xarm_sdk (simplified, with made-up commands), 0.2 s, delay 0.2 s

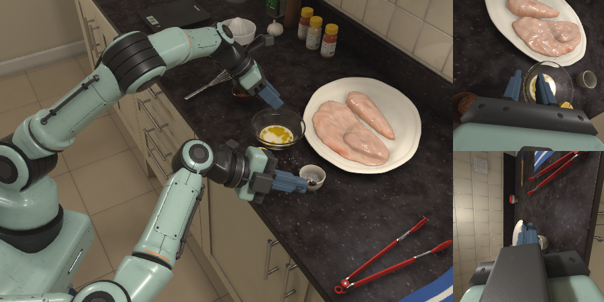R 535 268 1042, 87 31 -38, -19 -50 -85, 1. L 429 581 995, 65 13 -75, 36 -92 16, 32. Camera 551 -339 1722, -19 68 -70, 96 26 0
right.set_servo_cartesian([534.5, 268.4, 1041.5, -114.2, -22.1, -60.6])
right.set_gripper_position(12)
left.set_servo_cartesian([428.6, 581.0, 995.2, 168.1, -40.1, 29.3])
left.set_gripper_position(287)

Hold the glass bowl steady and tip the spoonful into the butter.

right.set_servo_cartesian([534.4, 330.8, 1044.4, -118.3, -30.6, -55.5])
right.set_gripper_position(1)
left.set_servo_cartesian([430.5, 580.9, 970.2, 168.2, -40.1, 29.3])
